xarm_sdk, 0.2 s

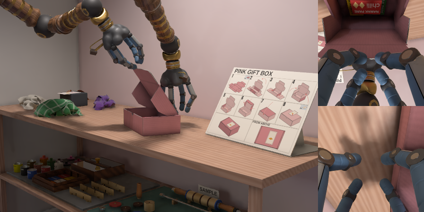R 868 -176 80, 15 -3 -99, -55 83 -11, 56, tips 0 -37 179, 38 0 179, 0 38 179, -38 0 179. L 681 -122 282, 61 -12 -78, -40 80 -44, 28, tips 0 24 179, 23 0 179, 0 -24 179, -24 0 179. Base. Camera -233 -1665 373, 55 82 -15, 83 -56 0
right.set_servo_cartesian([867.9, -175.5, 80.3, -173.8, 6.0, -145.9])
right.set_gripper_position(243)
right.move_thumb(0.0, -37.4, 178.8)
right.move_index(37.7, -0.3, 178.8)
right.move_middle(0.0, 38.0, 179.2)
right.move_ring(-37.8, 0.2, 178.7)
left.set_servo_cartesian([681.4, -121.6, 282.3, -150.5, 26.3, -139.5])
left.set_gripper_position(123)
left.move_thumb(0.0, 23.7, 178.7)
left.move_index(23.1, -0.2, 178.8)
left.move_middle(0.3, -24.1, 178.8)
left.move_ring(-23.7, -0.2, 179.2)
base.move(0.0, 0.0, 0.0)

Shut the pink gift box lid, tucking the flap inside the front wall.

right.set_servo_cartesian([867.8, -175.5, 80.5, -173.8, 6.0, -145.9])
right.set_gripper_position(244)
right.move_thumb(0.0, -38.2, 179.2)
right.move_index(37.8, -0.4, 178.8)
right.move_middle(-0.3, 38.4, 179.0)
right.move_ring(-37.7, -0.4, 178.7)
left.set_servo_cartesian([684.3, -121.7, 278.0, -150.4, 26.4, -139.4])
left.move_index(23.4, -0.2, 178.9)
left.move_middle(0.7, -24.2, 179.2)
left.move_ring(-23.1, 0.5, 178.4)
base.move(0.0, -0.2, 0.0)
